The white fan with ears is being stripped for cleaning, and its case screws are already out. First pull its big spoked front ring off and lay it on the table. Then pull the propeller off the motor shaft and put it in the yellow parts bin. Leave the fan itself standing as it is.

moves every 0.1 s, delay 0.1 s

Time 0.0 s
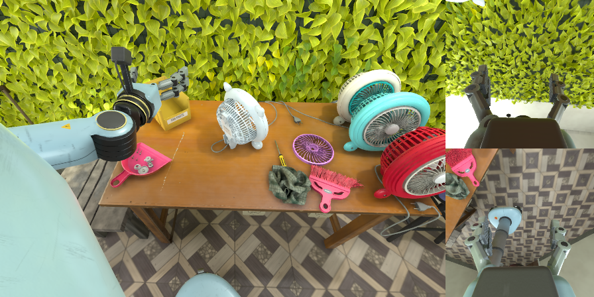C550 R619569265500600500569500428104e566539213 L459564363511507599401498512104e390533264

hold
R500502500 L500501500
R500507500e500507500 L500506500e500507500
R500514500e500515500 L500513500e499514500
R499520500e500521500 L500520500e500520500
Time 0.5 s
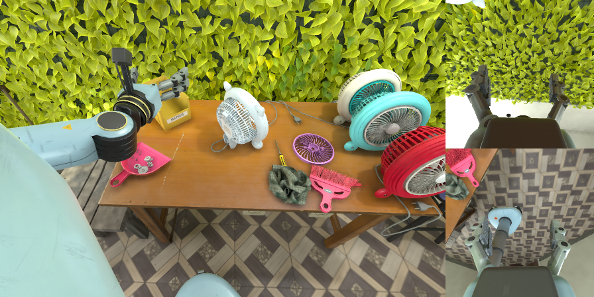C550 R619570265500600500570500428104e566538213 L459564363511507599401498512104e391532264

R500524500e499522499 L500525500e502523498
R500526500e499522499 L500526499e503523498
R500523499e499522499 L500523499e501522499
R500520499e500522500 L500521500e500521500
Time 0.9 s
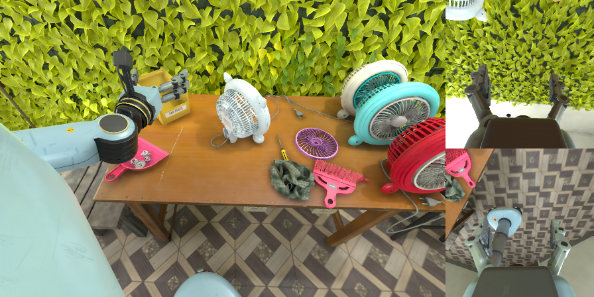C550 R619571265500600500570500428104e566538213 L459566363511507599401498511104e391532263

R500520500e500521500 L500520500e499521501
R500520500e500521500 L500520500e499520501
R500520500e500521500 L500520500e499520500
R500521500e500521500 L499521500e500521500
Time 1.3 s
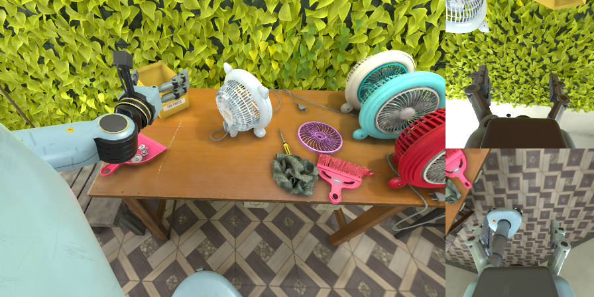C550 R619571265500600500570500428104e566538212 L459566363511507599401498512104e391532263

R500522500e500521500 L500521500e500521500
R500520500e500521500 L500520500e500520500
R500519500e500521500 L500519499e499520500
R500518500e500521501 L500518499e498519501
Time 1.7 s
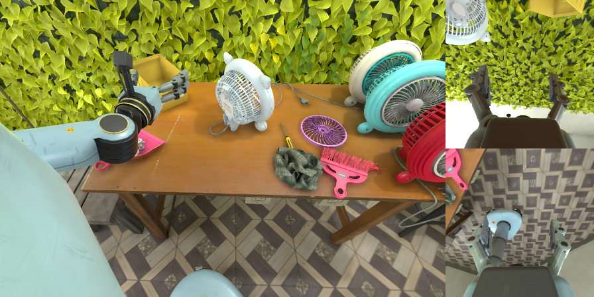C550 R619571265500600500570500428104e566538212 L459566363511507599401498512104e391532263

R500515500e501521501 L500515500e497518503
R500508500e501514501 L500509500e497512503
hold
hold
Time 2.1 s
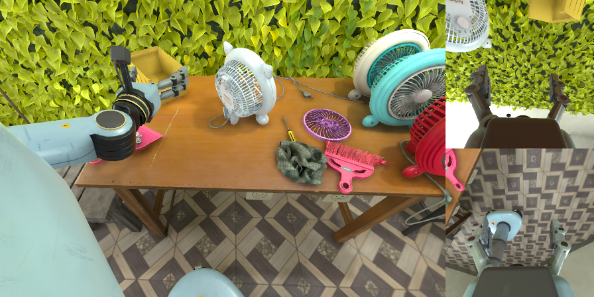C550 R619569265500600500570500428104e566539213 L459563363511507599401498512104e390532264

hold
hold
L502498502501498495460
L504496504501495490460
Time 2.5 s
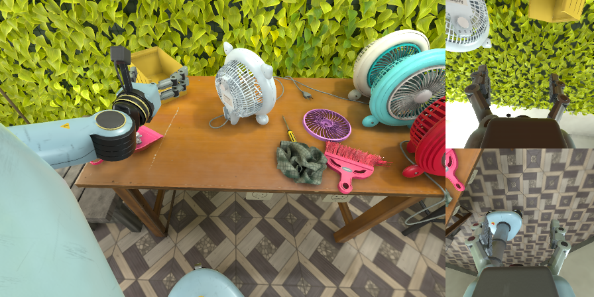C550 R619569265500600500570500428104e566539213 L459564363511507599401499511104e390532264

L507494506502493486460
L508494506502492484460
L508493507502491483465
L508493507502491483500
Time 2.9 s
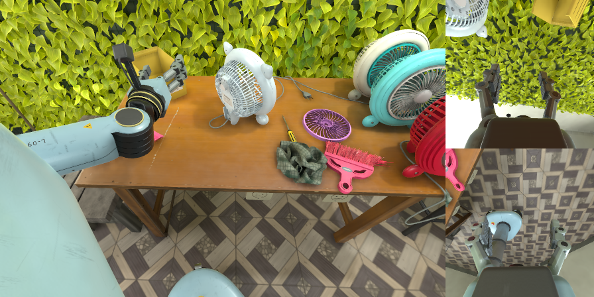C550 R619569265500600500570500428104e566539213 L462561366502502600402520501066e398538262

L509493506502491482500
L509493506502492482500
L509493506503492483500
L509494506503491483500
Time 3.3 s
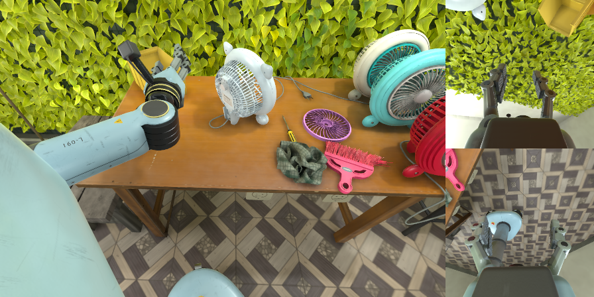C550 R619569265500600500570500428104e566539213 L465558369489500599411544490052e409545262

L509494506502491483500
L509493506502492483500
L509494506502492483500
L509495506502491483500
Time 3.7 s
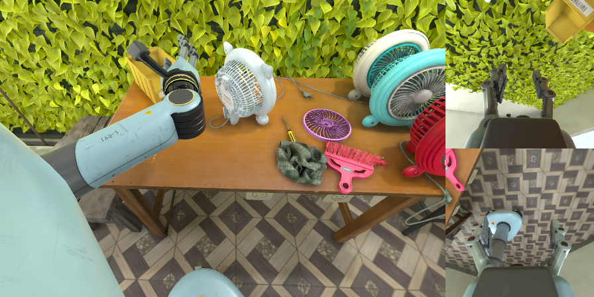C550 R619569265500600500570500428104e566539213 L469556371476501597427566482052e421550263

L509494505502491483500
L510494505503491482500
L510495505503492482500
L510494505502492483500
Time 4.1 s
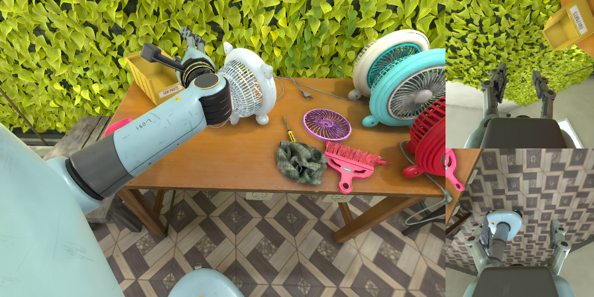C550 R619569265500600500570500428104e566539213 L473553374464505593449583477052e433553266

L510494504502491483500
L511495504503491483500
L511495503503491483500
L511495503502492483500
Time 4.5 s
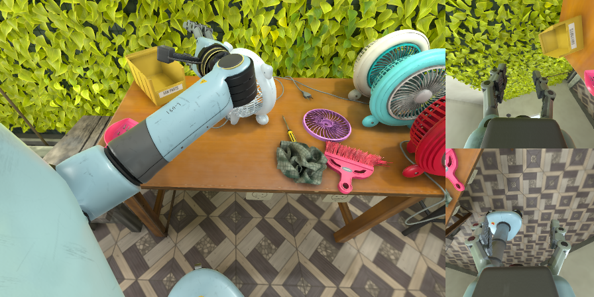C550 R619569265500600500570500428104e566539213 L478551376455511588475594475052e444554270

L511495503502492483500
L512495503502491483500
L512495503502491483500
R500500500 L512496503502491483500
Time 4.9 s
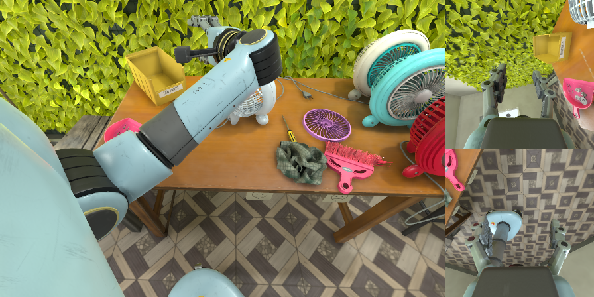C550 R619569265500600500570500428104e566539213 L483549377448521583502597477052e455553275

L512496502503491483500
L513496502503491483500
L514496501502491483500
L514496501502492482500
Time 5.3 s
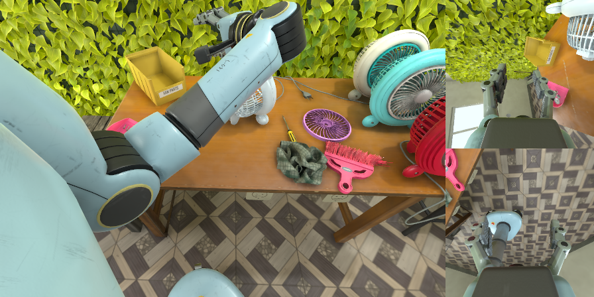C550 R619569265500600500570500428104e566539213 L488548378444531576529594484052e464551280

L515497501502492482500
L515497500502491483500
L516498499502491483500
L516499499503491483500
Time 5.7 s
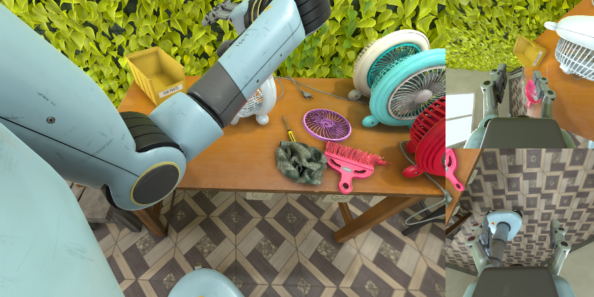C550 R619569265500600500570500428104e566539213 L495546378444543570554584492052e472548285

L516499499503491483500
L516499498502491483500
L517500497502491483500
L518500497502491483500
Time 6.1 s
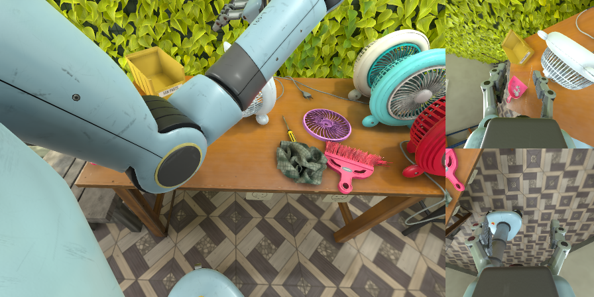C550 R619569265500600500570500428104e566539213 L502546378447554565574567504052e478545289

L518501497502491483500
L518502496502491483500
L518503496501491483500
L518503496501490483500
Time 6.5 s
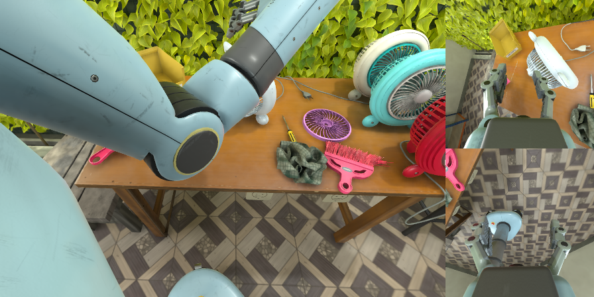C550 R619569265500600500570500428104e566539213 L510547377453565560587547517052e483542291

L518504496501490483500
L518504495501490483500
L517505495501490483500
L517506496500490483500
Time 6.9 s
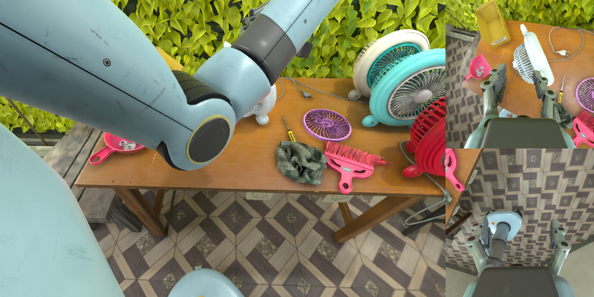C550 R619569265500600500570500428104e566539213 L518549375462575555592524531052e486540293

L515507496500490484500
L514508497500490484500
L512509497499489484500
L510509498498489484500
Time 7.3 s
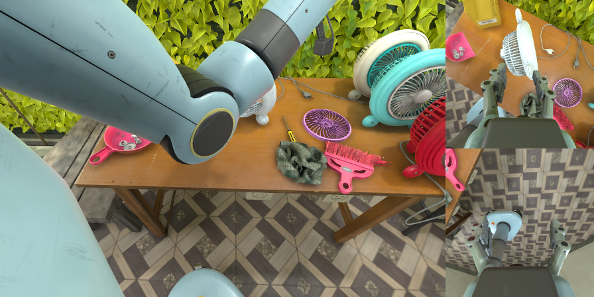C550 R619569265500600500570500428104e566539213 L524552373473582550589502546052e487539295

L507508500498490485500
L505508501498491487500
L503506501499493490500
L502504501499495493500
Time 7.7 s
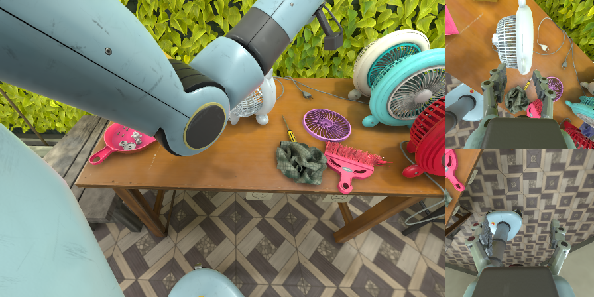C550 R619569265500600500570500428104e566539213 L527556373483588544580486558052e485539298

L501502500499497496500
hold
hold
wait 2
L499508504500501500492
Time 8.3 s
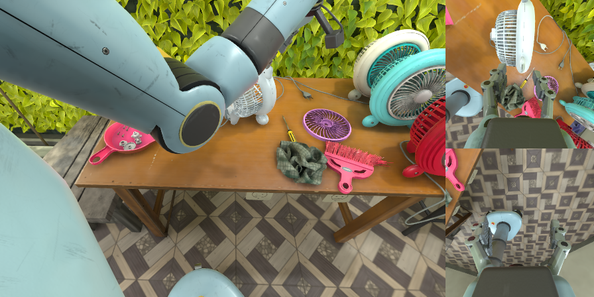C550 R619569265500600500570500428104e566539213 L528557374486589543577483562052e483539299

L498517509
L497523511500501500500
L498523511
L498520510
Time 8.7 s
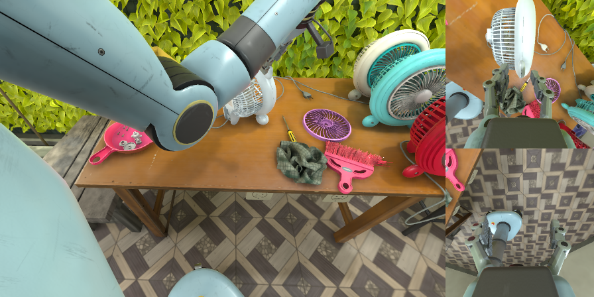C550 R619569265500600500570500428104e566539213 L527564377486589543578483561044e481540300

L498515508501501499500
L499508504
L499502501500501500500
hold
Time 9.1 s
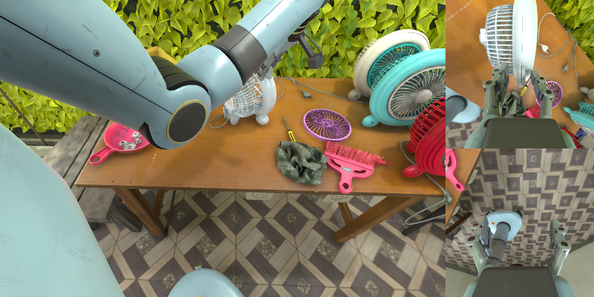C550 R619569265500600500570500428104e566539213 L527570380487589543578482560044e479540301

hold
L500499499500500500460
L500499499500500500460
L500499500500500500460
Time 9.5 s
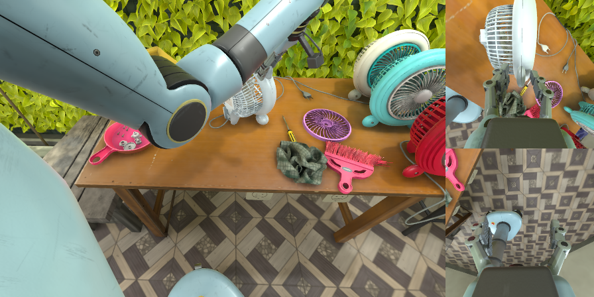C550 R619569265500600500570500428104e566539213 L527570380487589543578483560038e479540302

L500500500500500500468
hold
hold
hold
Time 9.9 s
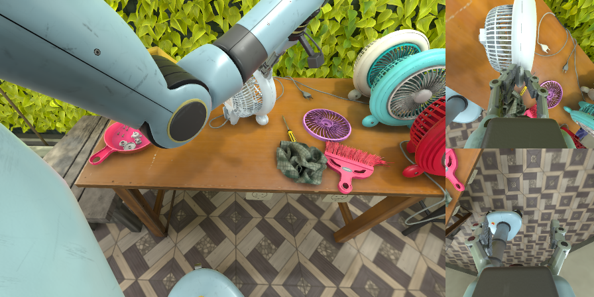C550 R619569265500600500570500428104e566539213 L527570380487589543578483560013e479540302

hold
hold
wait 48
L497500497500503499500
L494500493501507499500
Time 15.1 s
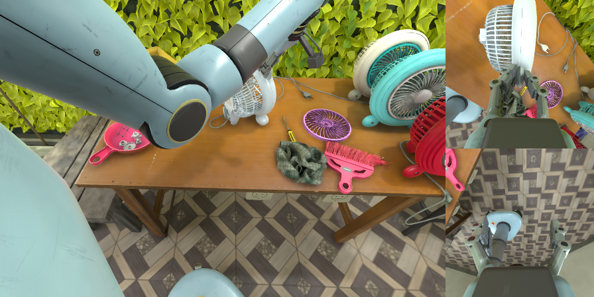C550 R619569265500600500570500428104e566539213 L527570380487589543579483559013e479540302

L488499490502511497500
L484499488502514496500
L482499488502516497500
L483500490501517498500
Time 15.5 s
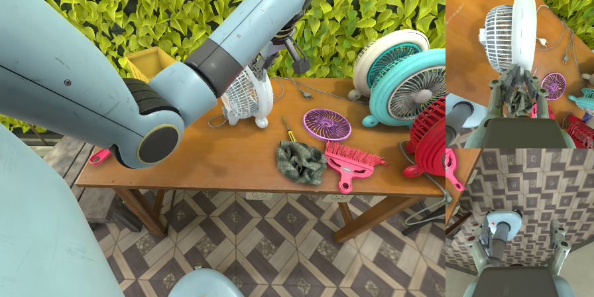C550 R619569265500600500570500428104e566539213 L523569376497589546586478547013e470545297

L485501492501517499500
L487501494501517499500
L487501495500517500500
L487501497500517500500
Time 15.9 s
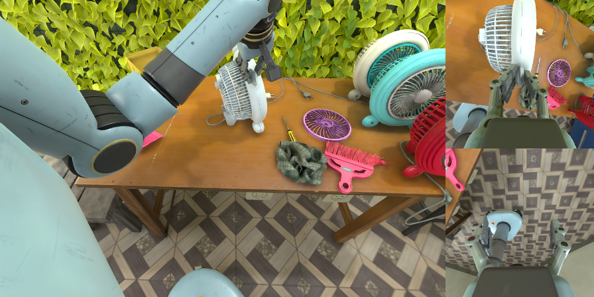C550 R619569265500600500570500428104e566539213 L516569372512588546595476521013e455549296

L487501497500517500500
L487501498500517500500
L487501498500517500500
L487501499500517500500
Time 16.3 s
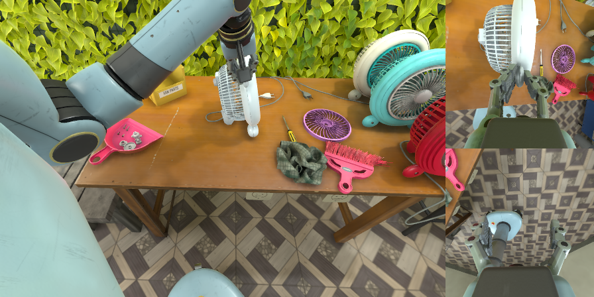C550 R619569265500600500570500428104e566539213 L511569370523588542597476497013e441547299

L488500499500518500500
L488499499499518500500
L487499500499517500500
L487499501500517500500
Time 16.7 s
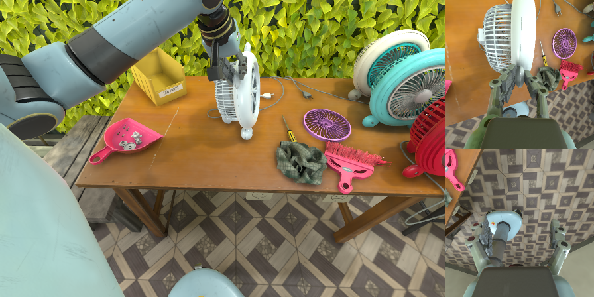C550 R619569265500600500569500428104e566539213 L505569370533588534593476473013e425542305

L487499502500517500500
L487499503500517500500
L488500503500518500500
L488500504500518500500
